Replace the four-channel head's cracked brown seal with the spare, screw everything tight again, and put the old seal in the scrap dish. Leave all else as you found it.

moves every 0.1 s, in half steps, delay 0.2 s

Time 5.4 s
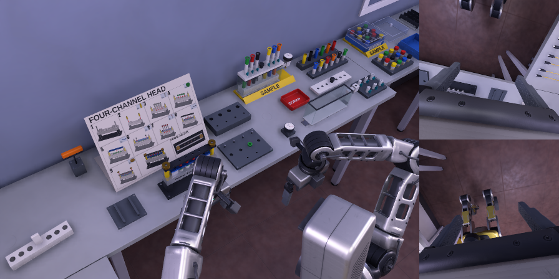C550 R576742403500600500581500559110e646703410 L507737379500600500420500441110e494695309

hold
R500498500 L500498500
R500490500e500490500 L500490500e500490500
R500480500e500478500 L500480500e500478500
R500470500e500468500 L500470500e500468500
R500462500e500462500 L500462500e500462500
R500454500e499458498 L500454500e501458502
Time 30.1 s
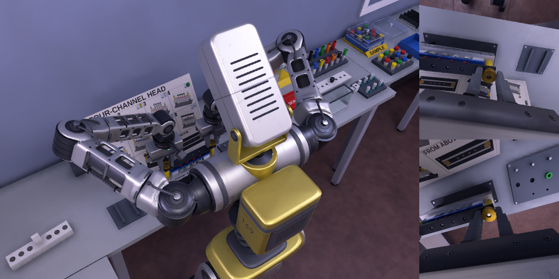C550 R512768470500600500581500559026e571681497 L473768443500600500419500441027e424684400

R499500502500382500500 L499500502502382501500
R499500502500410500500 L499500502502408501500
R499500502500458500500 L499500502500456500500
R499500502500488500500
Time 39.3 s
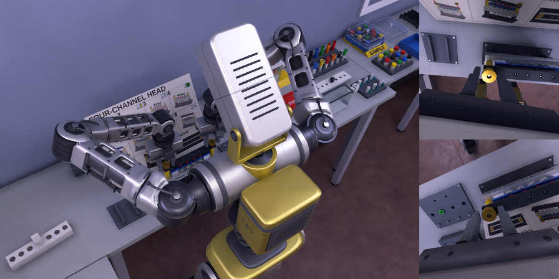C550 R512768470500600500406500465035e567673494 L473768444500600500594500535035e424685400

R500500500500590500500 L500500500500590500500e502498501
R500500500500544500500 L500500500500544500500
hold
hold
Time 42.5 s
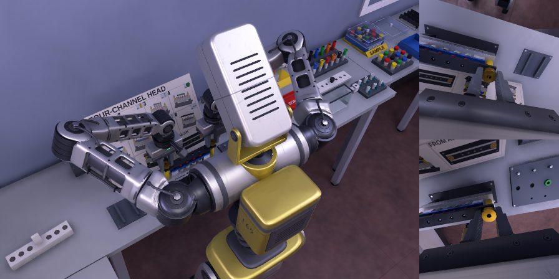C550 R512768470500600500574500567026e571681497 L473768444500600500426500432025e424683400

R500500500500390500500 L499500502500392500500
R500500500500432500500 L499500502500432500500
R500500500500476500510 L499500502500476500510
R500500500500496500509
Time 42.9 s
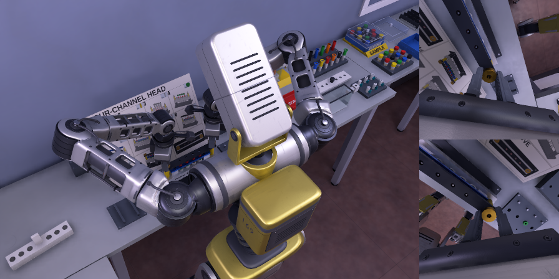C550 R512768470500600500490500600026e571682498 L473768444500600500510500400025e424683400

hold
L501500498
R500500500500508500500 L501500498500508500500
R499500502500550500500 L500500500500550500500
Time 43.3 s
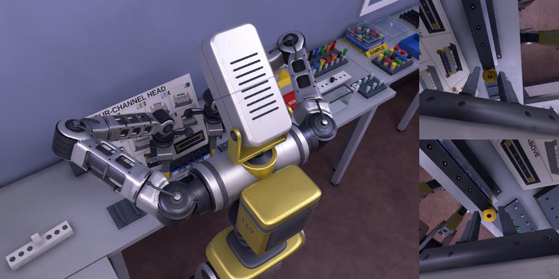C550 R512768470500600500486500599035e572682498 L473768444500600500514500401035e424683400

R499500502500594500500e497494498 L500500500500594500500e502500501
R500500500500614500500 L500500500500612500500
R501500498500618500500 L500500500500616500500
R500500500500618500500e497492498 L500500500500618500500e500500500
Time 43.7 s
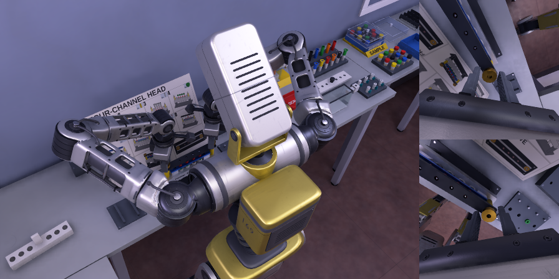C550 R512768470500600500522500597035e571682497 L473768444500600500478500403035e424683400

R500500500500616500500 L500500500500618500500
R500500500500616500500 L500500500500618500500
R500500500500618500500e497492498 L500500500500618500500e500500500
R500500500500618500500 L500500500500618500500
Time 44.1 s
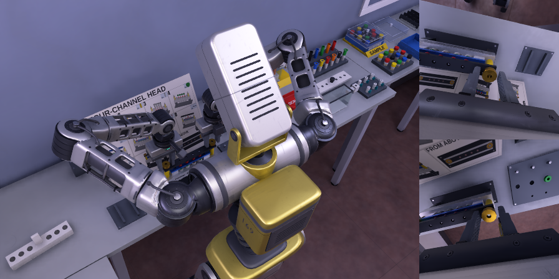C550 R512768470500600500594500534035e571680497 L473768444500600500406500466035e424684400

R500500500500618500500 L500500500500618500500
R500500500500618500500e498492496 L500500500500616500500e499500502
R500500500500616500500 L500500500500616500500
R500500500500616500500 L500500500500618500500
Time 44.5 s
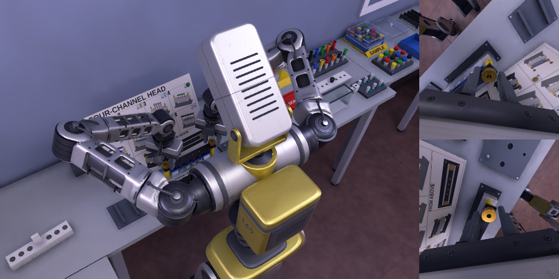C550 R512768470500600500585500447035e570679497 L473768444500600500415500552035e424684400

R500500500500618500500e496488495 L500500500500618500500e500498500
R500500500502618501500 L500500500500618500500
R500500500502618501500 L500500500500618500500
R500500500500618500500 L500500500500616500500e498500499
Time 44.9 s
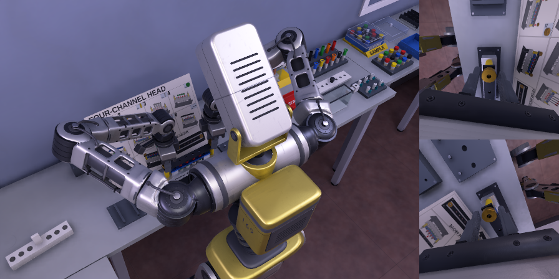C550 R512768470500600500524500403035e569677496 L473768444500600500476500597035e424684400

R500500500500616500500 L500500500500616500500
R500500500500616500500e493486493 L500500500500618500500e499498502
R500500500500618500500 L500500500500618500500
R500500500500618500500 L500500500500618500500e500498500
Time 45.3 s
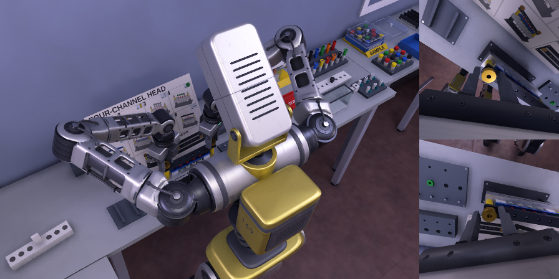C550 R512768470500600500431500428035e568674495 L473768444500600500569500572035e424685400

R500500500500618500500 L500500500500618500500
R500500500500618500500e491484492 L500500500500618500500
R500500500500608500465 L500500500500608500465
R498500499500568500500 L500500500500568500500
